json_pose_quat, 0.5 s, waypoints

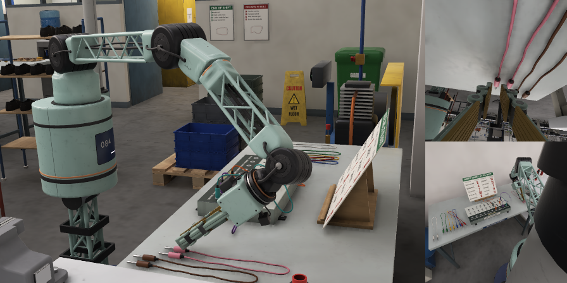R 683 -506 45, -78 -1 -63, 2 -100 0, 21. Base. Camera 1190 -1621 633, -35 90 -26, 94 35 -4
{"arm": {"position": [0.683, -0.506, 0.045], "rotation": [0.001, 0.903, 0.008, -0.430], "gripper": 0.021}, "base": [0.000, 0.000, 0.000]}

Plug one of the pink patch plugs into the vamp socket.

{"arm": {"position": [0.678, -0.506, 0.026], "rotation": [0.005, 0.887, 0.016, -0.461]}}
